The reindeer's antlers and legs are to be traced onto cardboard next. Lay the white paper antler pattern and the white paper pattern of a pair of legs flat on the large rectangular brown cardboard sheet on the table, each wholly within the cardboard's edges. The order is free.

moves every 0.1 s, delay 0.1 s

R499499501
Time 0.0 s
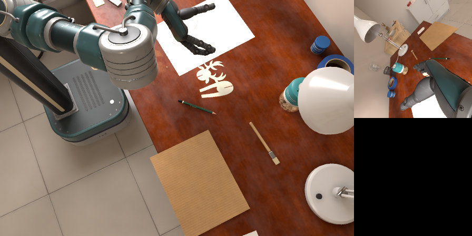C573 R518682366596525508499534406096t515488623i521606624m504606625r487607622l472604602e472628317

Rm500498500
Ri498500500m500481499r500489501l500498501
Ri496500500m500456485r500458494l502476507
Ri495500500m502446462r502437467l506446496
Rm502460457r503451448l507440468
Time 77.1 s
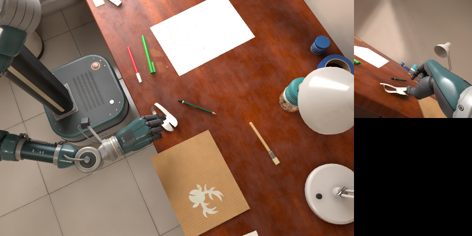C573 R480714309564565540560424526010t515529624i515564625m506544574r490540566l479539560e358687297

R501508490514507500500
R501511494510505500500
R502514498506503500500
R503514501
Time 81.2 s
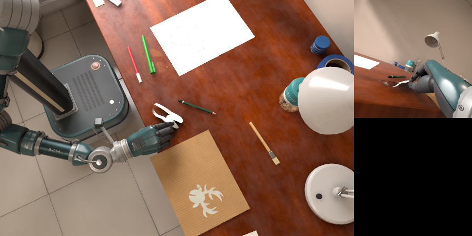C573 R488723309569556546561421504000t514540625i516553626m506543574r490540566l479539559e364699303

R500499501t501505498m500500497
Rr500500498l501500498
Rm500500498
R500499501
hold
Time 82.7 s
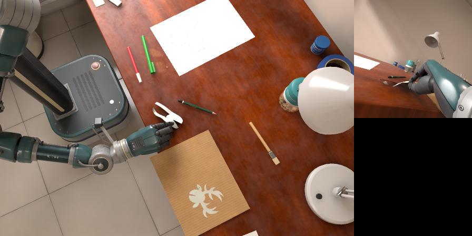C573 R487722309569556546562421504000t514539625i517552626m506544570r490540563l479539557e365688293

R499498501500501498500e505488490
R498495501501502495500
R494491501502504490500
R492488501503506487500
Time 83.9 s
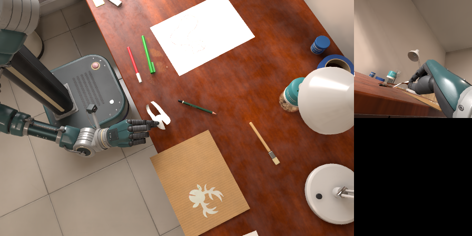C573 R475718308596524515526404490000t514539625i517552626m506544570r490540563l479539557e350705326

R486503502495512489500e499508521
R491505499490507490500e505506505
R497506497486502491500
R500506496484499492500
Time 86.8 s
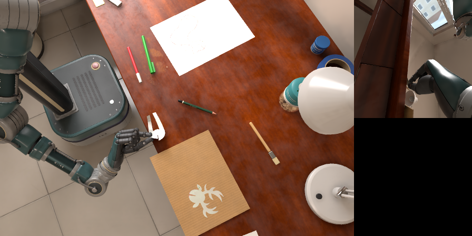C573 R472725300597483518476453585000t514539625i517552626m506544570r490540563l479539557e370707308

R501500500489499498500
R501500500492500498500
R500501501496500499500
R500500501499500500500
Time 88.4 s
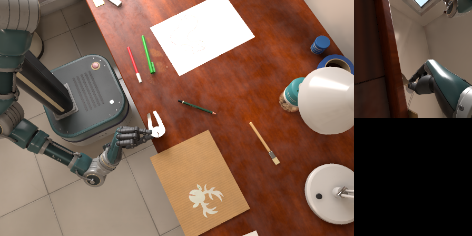C573 R472721302599490513484422560000t514539625i517552626m506544570r490540563l479539557e366708312

R506498503516497511500
R506497502516497511500
R506498502516496512500
R506498503516496511500
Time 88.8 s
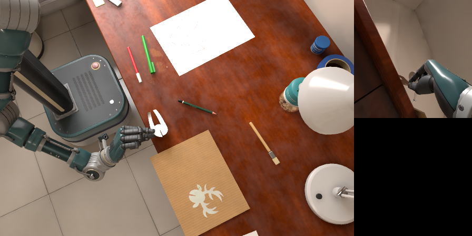C573 R474721302599502517495408540000t514539625i517552626m506544570r490540563l479539557e363706312

R507497503516496511500
R506498502516497512500
R506498502516497512500
R506498502516496511500
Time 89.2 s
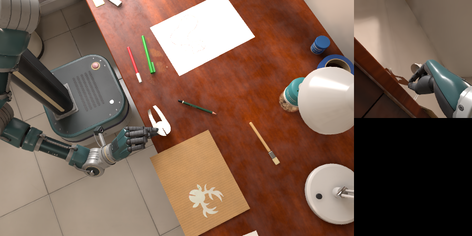C573 R477720303596513524509402518000t514539625i517552626m506544570r490540563l479539557e361703310

R507497502516496511500
R507498502516496511500
R506498502515497511500
R506498502514497511500
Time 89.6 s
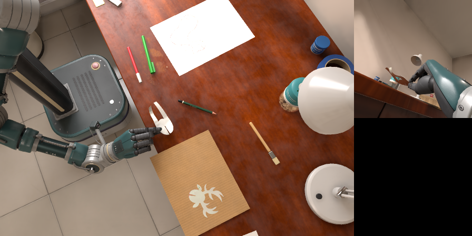C573 R479720304592521533524403497000t514539625i517552626m506544570r490540563l479539557e360700306

R505499502512497509500
R504499502509498506500
R502500502505499503500
hold
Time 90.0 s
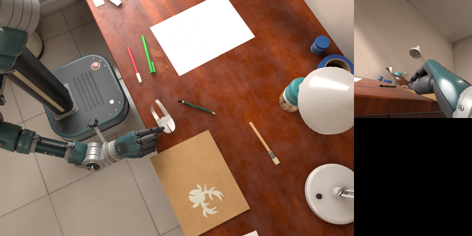C573 R481720305588526540536408482000t514539625i517552626m506544570r490540563l479539557e360696303

hold
hold
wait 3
R503498501497498501500
R505497502494495501500
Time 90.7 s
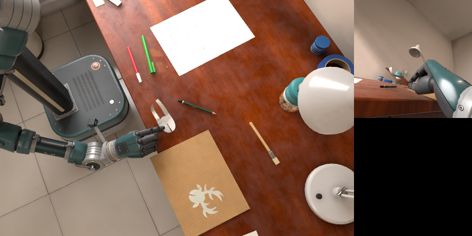C573 R481720305587526541537409481000t514539625i517552626m506544570r490540563l479539557e360696303

R509496503490492502500
R512496504487489503500
R514495505486488503500
R514496505485487503500
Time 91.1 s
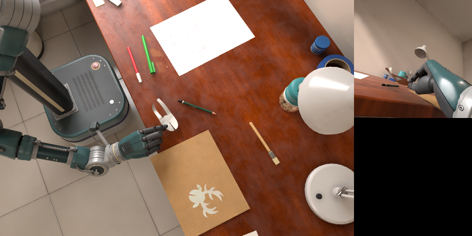C573 R485718306581535547541409499000t514539625i517552626m506544570r490540563l479539557e366689293

R512497505485488502500e521484479
R510499504486490502500e518491486
R505504503489493501500e512497493
R502507503491495500500
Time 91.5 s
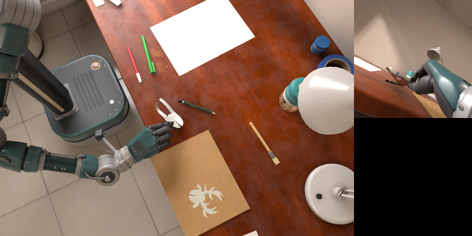C573 R488718307573546551542411520000t514539625i517552626m506544570r490540563l479539557e372685287

R500506502
R500502501498499499500
hold
R500500501
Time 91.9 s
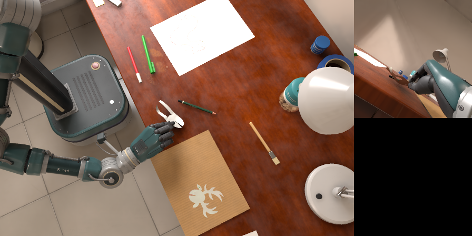C573 R489720308571550550540413529000t514539625i517552626m506544570r490540563l479539557e374684286

hold
Rt502504499i500497499
Rt501498499i499503500m500500502r500500501l500500501
Rt501492500i498512501m500500503r500500502l500500502
Rt501490499i498514500m500500503
Rt501492500i499513500m500500502r500500502l500500502
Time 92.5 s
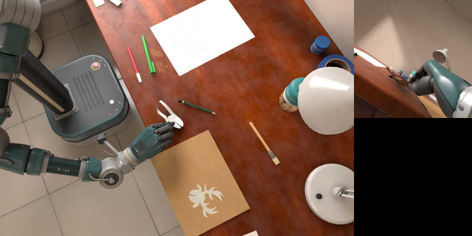C573 R489720308571549550540413529000t514537625i516553626m506543572r490540564l479539558e374684286

hold
Ri500503499
hold
hold
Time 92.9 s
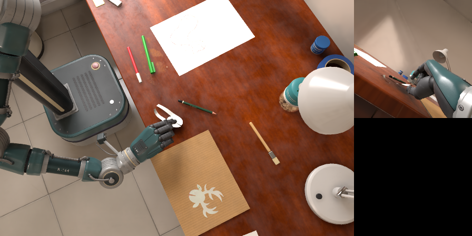C573 R489720308571549550540413529011t515529625i516565625m506544574r490540566l479539560e374684286

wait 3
R499500500
R497500498e498503503
R495499494e496504504
R493498492e495503504
R491497491e493502504
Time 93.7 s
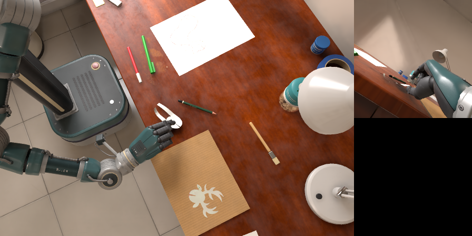C573 R488720307571549550540413529011t515529625i516565625m506544574r490540566l479539560e373685287

R488495492e489503507
R489494495e490504507
R494496498
hold
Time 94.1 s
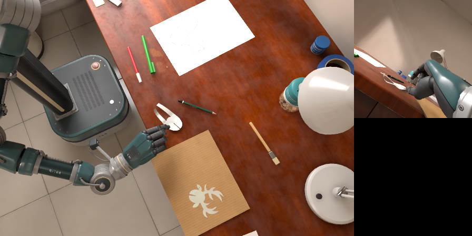C573 R483719303571550550540413529011t515529625i516565625m506544574r490540566l479539560e369686289

hold
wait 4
R500499502
hold
hold
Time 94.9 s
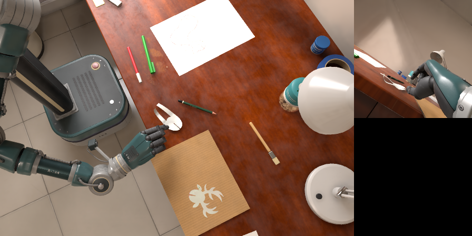C573 R483718303571549550540413529011t515529625i516565625m506544574r490540566l479539560e369686290

hold
R500498501
R500493501e501493500
R500484501e501485500
R500476501e501478500
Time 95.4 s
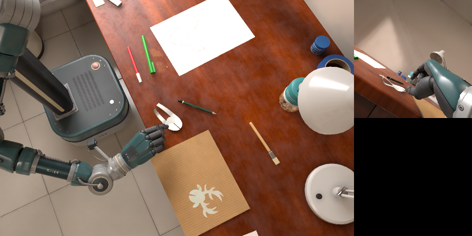C573 R483716303571549550540413529011t515529625i516565625m506544574r490540566l479539560e369685290

R500471501e500475499
R501472501e500475499
R501476501e501477499
R501479501e502479500
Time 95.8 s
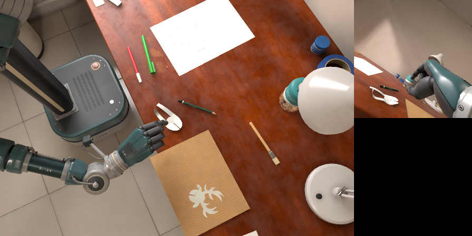C573 R483706303571549550540413529011t515529625i516565625m506544574r490540566l479539560e368675289

R500478501e501478500
R500478502e501478500
R500479502e501478500
R500483501e503481501
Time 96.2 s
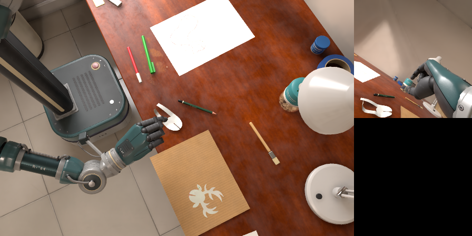C573 R483697303571549550540413529011t515529625i516565625m506544574r490540566l479539560e368666289

R501490501e503488501
hold
hold
R500499501
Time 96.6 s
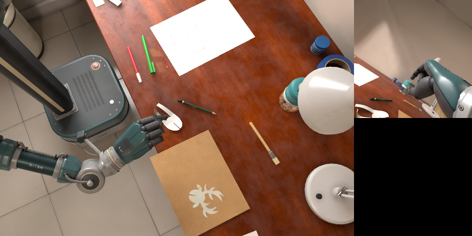C573 R483694303571549550540413529011t515529625i516565625m506544574r490540566l479539560e369661290

hold
hold
R499501503501503502500
R498502504503506503500e491508510
R497505506506510506500e484513517
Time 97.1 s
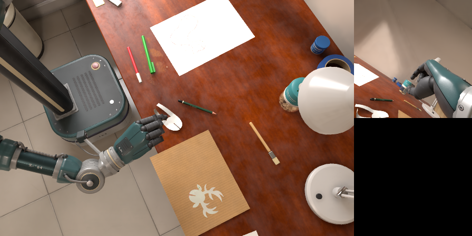C573 R483694303571550549542413527011t515529625i516565625m506544574r490540566l479539560e367662291

R497506508507512507500e482512519
R496507509508514508500
R496507509509514508500
R496508509509515509500
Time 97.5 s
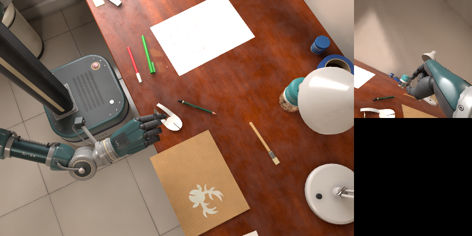C573 R482696305574552543552415513011t515529625i516565625m506544574r490540566l479539560e361665297

R496507509509515509500
R496507509509515508500
R496508510509515508500
R497508510509515509500
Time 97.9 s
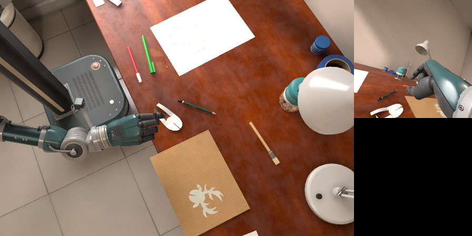C573 R480699308575556535562422491011t515529625i516565625m506544574r490540566l479539560e353667305

R497507510509515509500
R497507509509514509500
R497507509508514508500
R497507509508515508500
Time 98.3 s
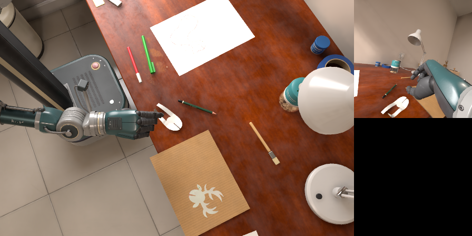C573 R479703311574561527567433468011t515529625i516565625m506544574r490540566l479539560e348671314

R497508509509515509500
R497508509509515509500
R497508509509514509500
R497507509509515509500e501513525
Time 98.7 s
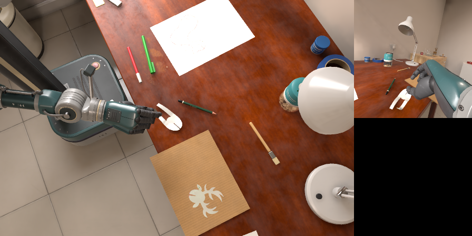C573 R477706314572567520565446447011t515529625i516565625m506544574r490540566l479539560e346677326

R497507509509515509500e503511520
R497507508508515508500e505511518
R497508508508514508500e507512516
R497508509509514509500e509512511
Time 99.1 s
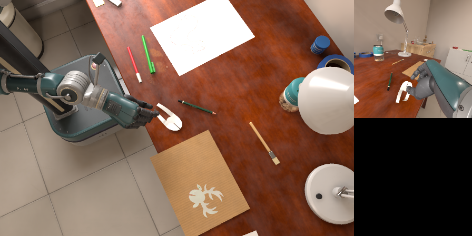C573 R476709317567573514558461429011t515528625i516565625m506544574r490540566l479539560e347682336

R498508509509514509500e511511507
R499510508508513508500e512510504
R499513507506511506500e511508500
R501516505504507504500e508505493
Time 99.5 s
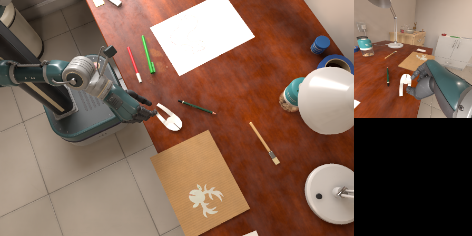C573 R474713320560579511547476415011t515528625i516565625m506544574r490540566l479539560e350686340

R502517503e505501489
R502512502e503499490
Re501499495
hold
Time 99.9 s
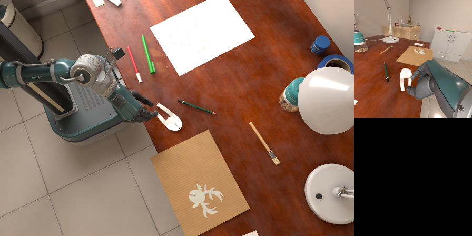C573 R475719321558581510542481411011t515528625i516565625m506544574r490540566l479539560e353687337

hold
hold
R500500500
hold
R500500500
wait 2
R500503501e501500497
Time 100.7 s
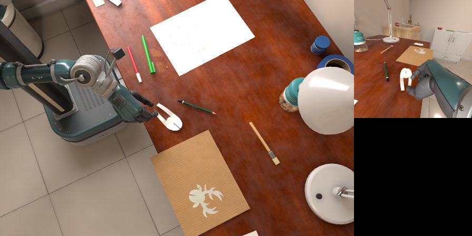C573 R475719321558581510542481411011t515528625i516565625m506544574r490540566l479539560e353687337

R501507501e502499494
R502509501e503499492
R502509502e503499492
R502509502e503500492
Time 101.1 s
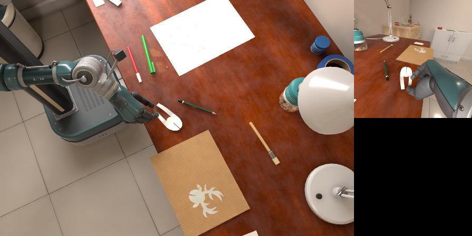C573 R475722321558581510542481411011t515528625i516565625m506544574r490540566l479539560e353686335

R501508502e503500492
R501505501e502500494
hold
hold
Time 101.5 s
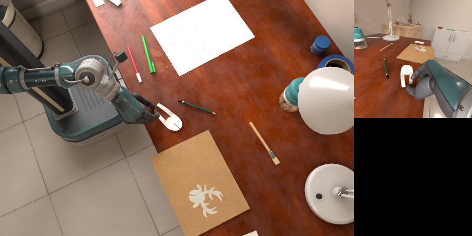C573 R476724321558581510542481411010t516529624i516565625m506544574r490540566l479539560e354686333

Rt499503500i500498500
Rt499505500i500496500
Rt499505500
Rt499505500i500496500
Rt499505500i500496500
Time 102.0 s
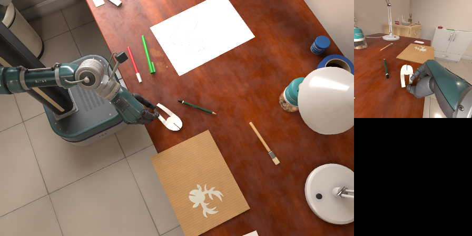C573 R476724321558581510542481411004t516534625i516561625m506543574r490540566l479539560e354686333

Rt499505500i500496500
Rt499505500i500495500
Rt500505500i501495500
Rt500504500i501495500
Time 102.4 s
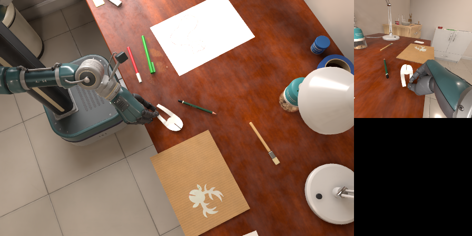C573 R476725321558581510542481411000t515540625i516556626m506543574r490540566l479539560e354686333

Rt500506500i501495500
Ri501494499
Rt500506499i501493498
Rt500507498
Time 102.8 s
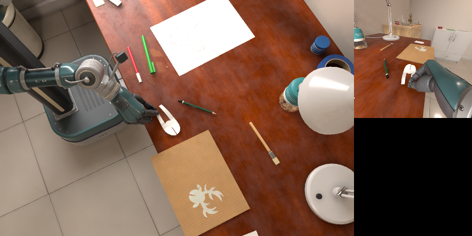C573 R476724321558581510542481411000t515541626i517555626m506543574r490540566l479539560e354686333

Rt500508498i501492498m500500498r500500499l500500499
Rm500500497r500500498l500500498
Rr500500497e501499495
R500501501m500500498l501500498e502497491
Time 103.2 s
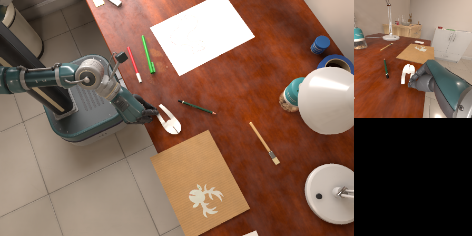C573 R476724321558581510542481411000t515541626i517554626m506544572r490540564l478539558e354686333

Re502497489
Rr500501499e502497489
Re502497488
Re503496488
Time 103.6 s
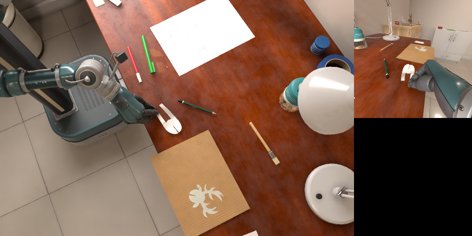C573 R476725321558581510542481411000t515541626i517554626m506544571r490541562l479539557e354685329

R500500501e503496488
R501497501e503495486
R502490499501500501500e506492477
R503481496502500502500e508490473
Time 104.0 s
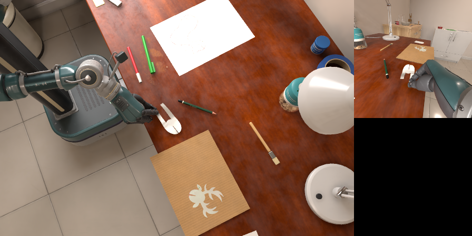C573 R476724321558581510542481411000t515541626i517554626m506544570r490541562l479539557e355684324

R504475493503500503500e510490471
R506472492504499503500e512489470
R508470489506497504500e515482462
R510468486508495506500
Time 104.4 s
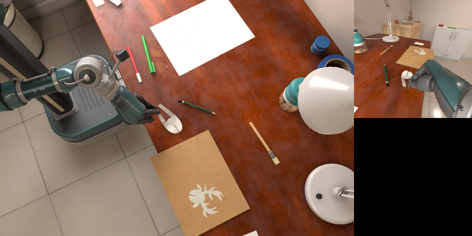C573 R478714318555582515543487411000t515541626i517554626m506544570r490541562l479539557e359680314

R512468483509493508500e521470454
R512469482509492508500e519476465
R511474484508492507500e515486479
R508480489506494505500e511495489
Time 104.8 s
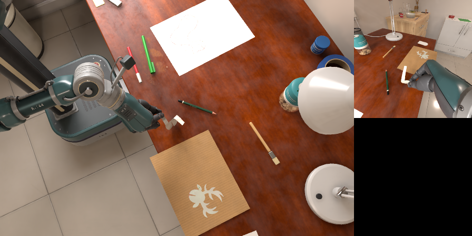C573 R482702311544585529552502415000t515541626i517554626m506544570r490541562l479539557e366670297

R504489495e507499495
R502495499501499501500e503500498
R500499501
R500500501
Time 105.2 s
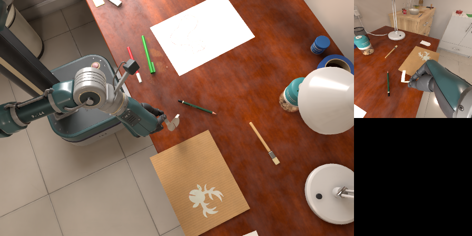C573 R483698309540585535555508417000t515541626i517554626m506544570r490541562l479539557e369668295

hold
hold
hold
hold
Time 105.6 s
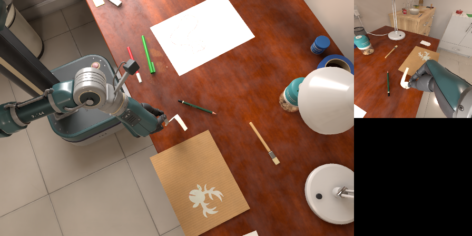C573 R483698309540585535555508417000t515541626i517554626m506544570r490541562l479539557e369668295

hold
hold
hold
hold
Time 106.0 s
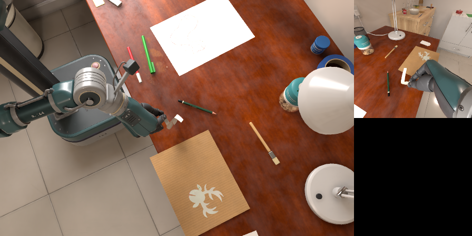C573 R483698309540585535555508417000t515541626i517554626m506544570r490541562l479539557e369668295

hold
hold
hold
hold
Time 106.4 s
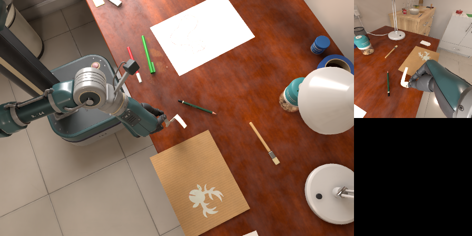C573 R483698309540585535555508417000t515541626i517554626m506544570r490541562l479539557e369668295

hold
hold
hold
hold
